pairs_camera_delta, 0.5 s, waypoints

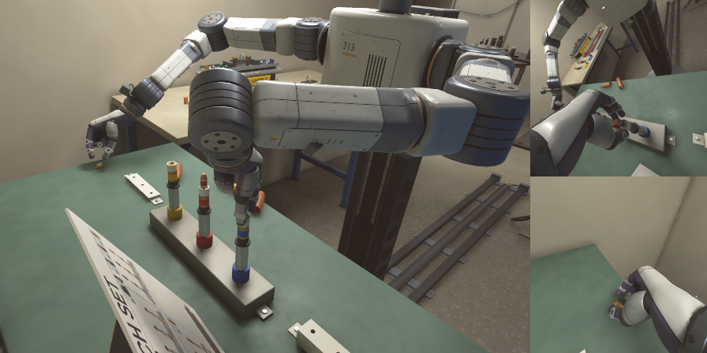R -467 -62 1002, -12 99 -11, -99 -12 5, 12, tips 15 28 124, 15 66 126, 7 43 74, -10 41 66, -22 39 59. L -34 54 566, -8 87 49, -13 47 -87, 23, tips 15 -28 124, 24 -66 125, 6 -66 125, -10 -40 66, -21 -39 60. Base. Camera 502, 7 -88 -48

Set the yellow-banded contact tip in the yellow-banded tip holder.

R: position x=-7 y=+5 z=+7 rotation rx=-1.2 ry=+2.6 rz=+1.4 grip=+1 thumb thumb_x=+0 thumb_y=+0 thumb_z=+0 index index_x=+1 index_y=+1 index_z=+0 middle middle_x=+0 middle_y=+0 middle_z=+0 little little_x=+0 little_y=+0 little_z=+0 | L: position x=+0 y=+0 z=+0 rotation rx=-0.3 ry=+0.1 rz=-0.1 grip=+1 thumb thumb_x=+0 thumb_y=+0 thumb_z=+0 index index_x=+0 index_y=+0 index_z=+0 middle middle_x=+1 middle_y=+0 middle_z=+0 ring ring_x=+0 ring_y=+0 ring_z=+0 little little_x=+0 little_y=+0 little_z=+0 | base forward=+0 left=+0 turn_left=+0.0
